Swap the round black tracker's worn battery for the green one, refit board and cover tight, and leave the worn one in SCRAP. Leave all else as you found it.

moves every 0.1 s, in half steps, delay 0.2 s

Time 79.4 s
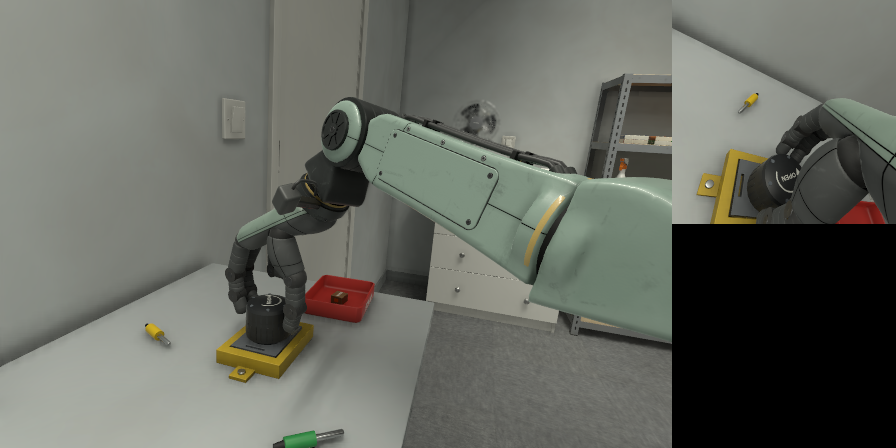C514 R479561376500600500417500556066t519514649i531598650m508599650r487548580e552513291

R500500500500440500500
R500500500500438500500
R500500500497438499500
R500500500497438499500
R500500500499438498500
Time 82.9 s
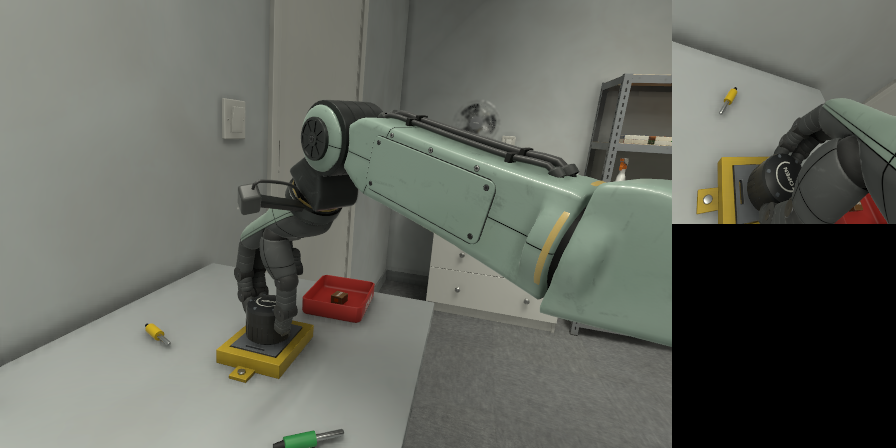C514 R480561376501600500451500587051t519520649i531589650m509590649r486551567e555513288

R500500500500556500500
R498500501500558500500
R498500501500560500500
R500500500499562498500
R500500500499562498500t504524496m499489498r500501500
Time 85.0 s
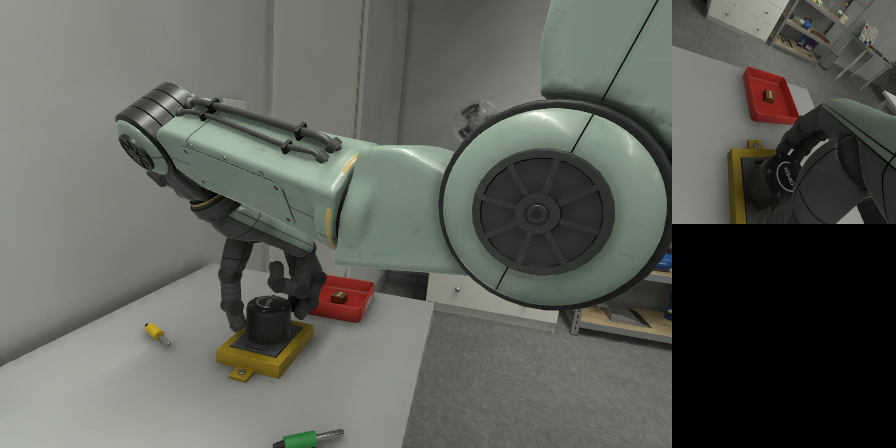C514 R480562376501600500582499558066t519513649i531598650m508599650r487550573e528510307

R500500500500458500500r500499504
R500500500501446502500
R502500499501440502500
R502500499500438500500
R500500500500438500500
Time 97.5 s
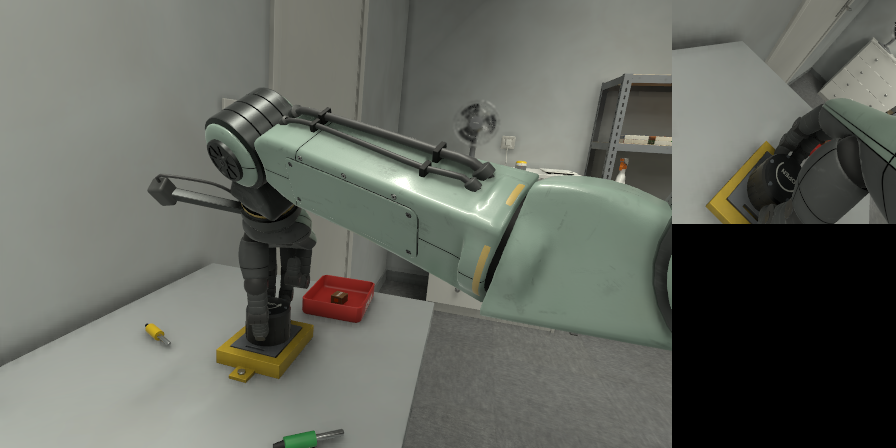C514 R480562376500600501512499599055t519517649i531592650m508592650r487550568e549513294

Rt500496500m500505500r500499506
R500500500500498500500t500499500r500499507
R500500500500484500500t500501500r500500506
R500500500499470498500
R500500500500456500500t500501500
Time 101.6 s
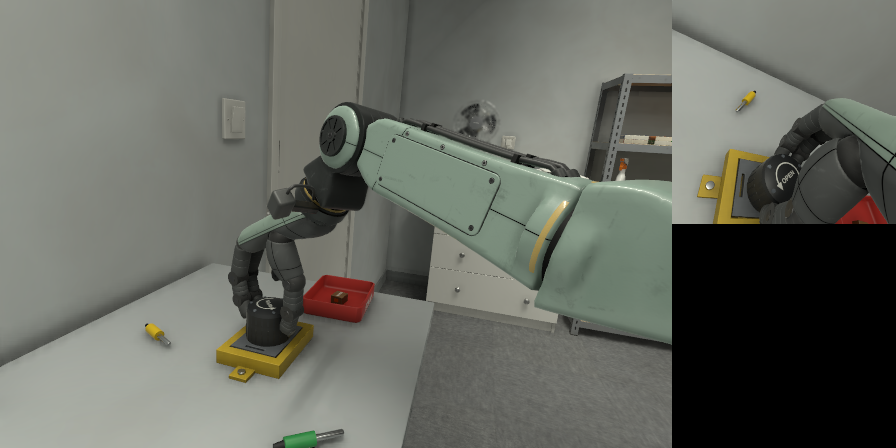C514 R479562376500600500429500570051t518519649i531589650m508588650r487550569e553513288

R502502499500534500500
R500502500501524497500t507529494
R500502500501516497500
R502502499500514500500
R500502500498514501500
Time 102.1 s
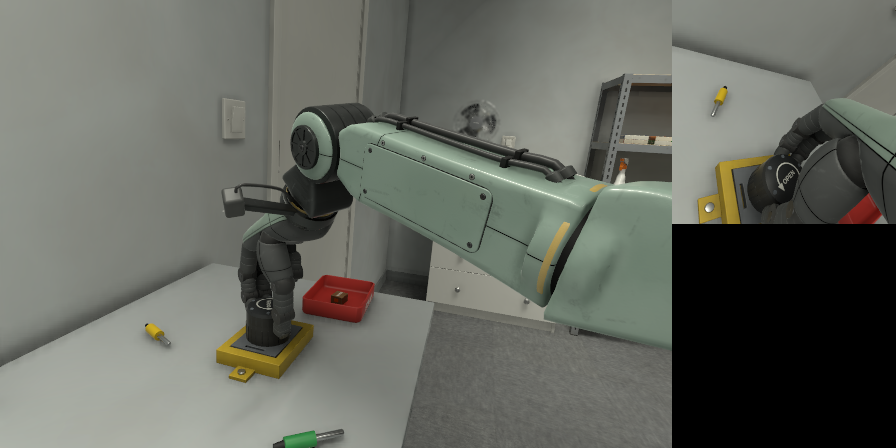C514 R479562376501600501454500589050t516519648i531588650m509589650r487551567e555513288

R500502500500512500500
R500502500500512500500t509529494
R502502499500514500500
R500500500500500500500
hold
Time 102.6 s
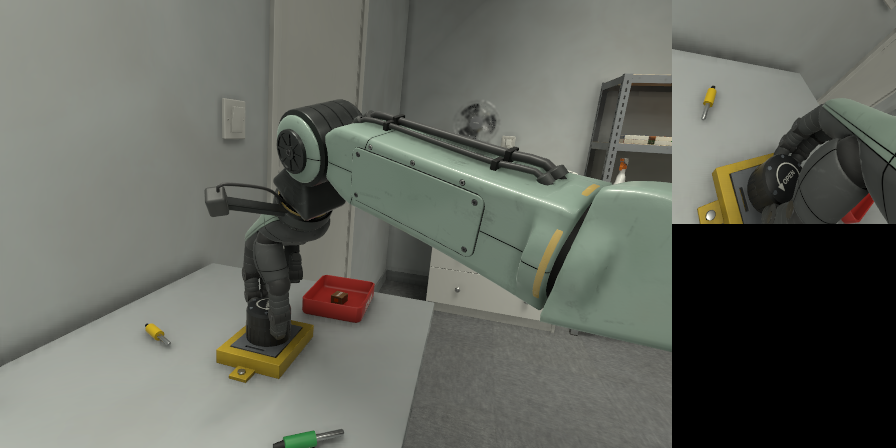C514 R479562376500600500464500593050t515519648i531588650m509589650r487551567e555513288

Rt512529494m498484495
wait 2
Rt511528495i498487498m499485496
Rt506514498i499494499m500493498
Rt500500499i501500500m501500500
Rt500499500i500501500m500501500
hold
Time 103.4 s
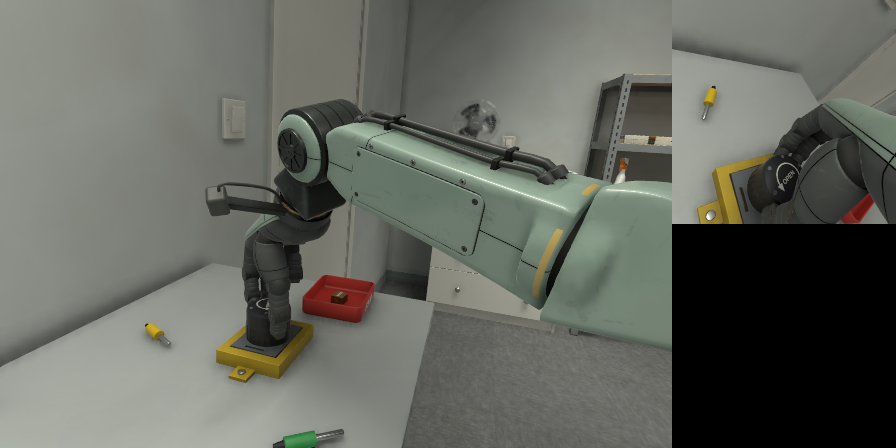C514 R479562376500600500462500592051t516519648i531589650m508589650r487551567e555513288

Rt501500500i499501500m499501500
Rt501499500i500502500m500501500
Rt501496500i500506500m500506500r500499501
R500498500t503492500i500510500m500509500r500498506
R500488500i499510500m500510500r500497508
R500474500t502497500m500506500r500497508
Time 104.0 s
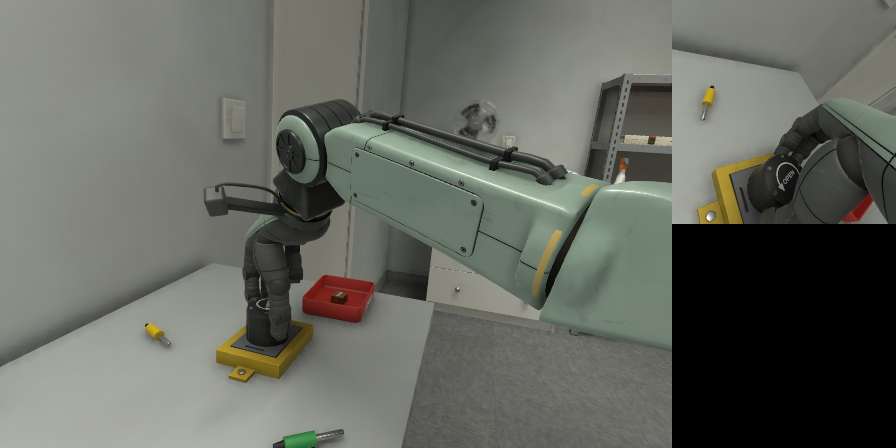C514 R480562376500600500463500593060t516515648i531594650m508594650r487551568e555513288

R500450500r500499507
R503428501501500502500
R518416504506500504500r500501503
R534410506512500508500t501501500
R544418505513500512500
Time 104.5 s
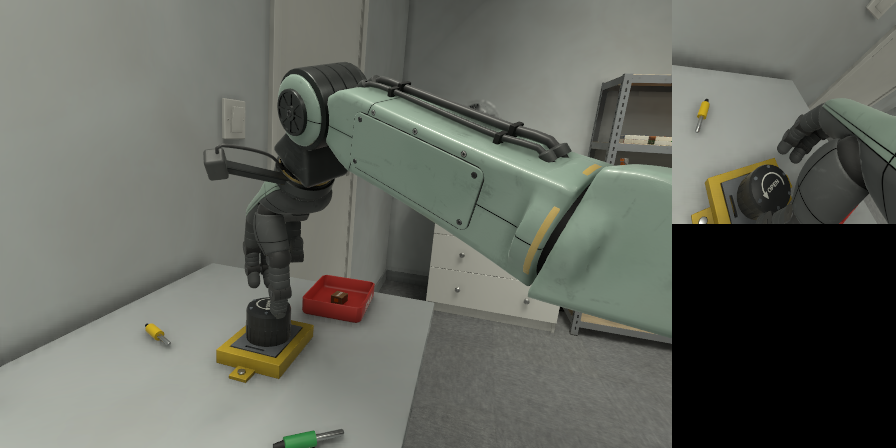C514 R480552376499600501463499593073t519510648i530602650m508602650r487548578e554513289

R544432505513500512500
R534454504509500507500
R518474504506500504500
R508490504
R503498501
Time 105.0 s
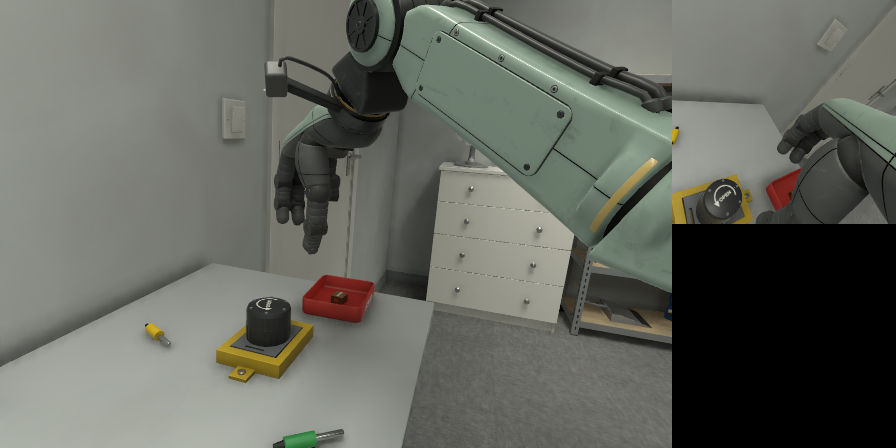C514 R490531378489599512464485592072t519511648i530602650m508602650r487548579e559512281

hold
hold
hold
hold
hold
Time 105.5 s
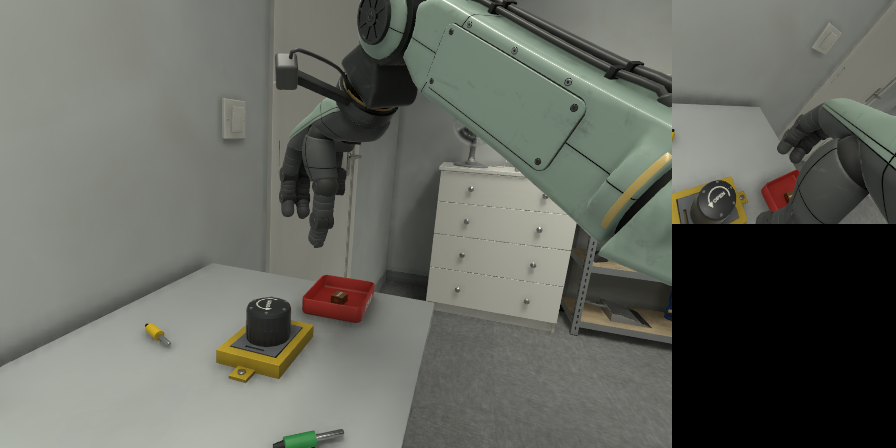C514 R491530378489599513464484592072t519511648i530602650m508602650r487548579e559512281

hold
hold
hold
hold
hold
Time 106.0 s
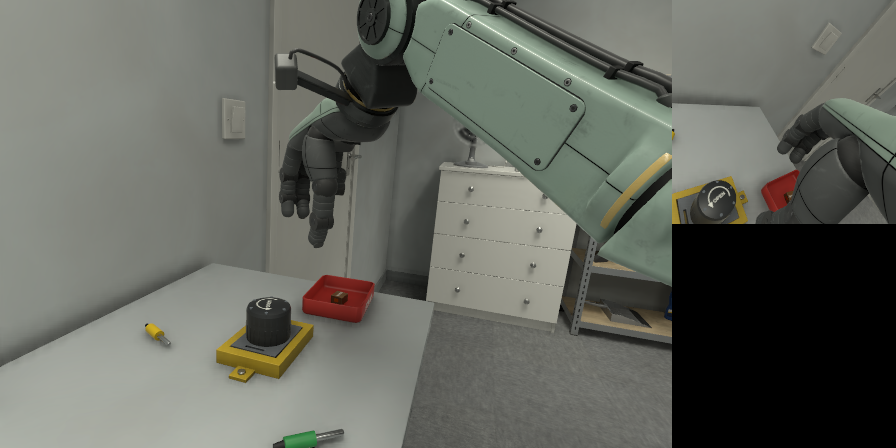C514 R491530378489599513464484592072t519511648i530602650m508602650r487548579e559512281

hold
hold
hold
hold
hold
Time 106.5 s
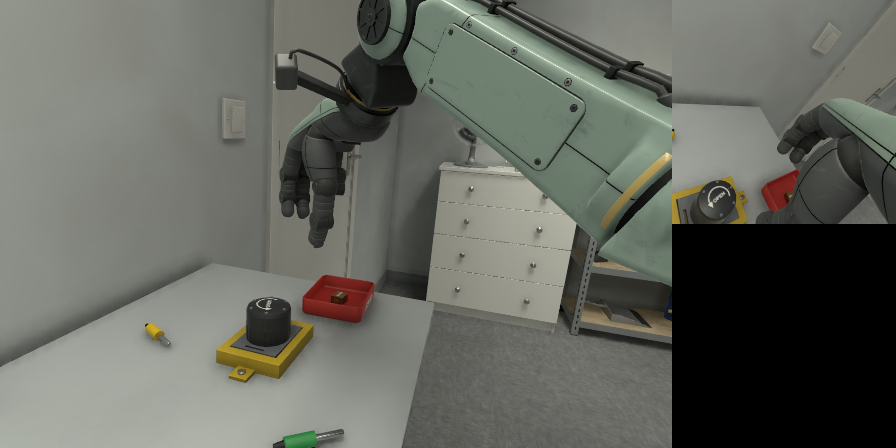C514 R491530378489599513464484592072t519511648i530602650m508602650r487548579e559512281

done
